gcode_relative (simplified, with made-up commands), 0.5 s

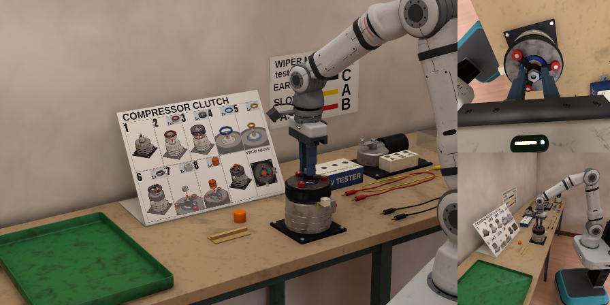R 498 -101 158, 0 1 -100, 85 -52 -1, 24. Base. Camera -374 1388 781, 57 -76 -32, -81 -59 -3

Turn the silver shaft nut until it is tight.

G91 G1 X-0.5 Y0.2 Z0.6 A0.3 B-0.4 C60.3 S24.1
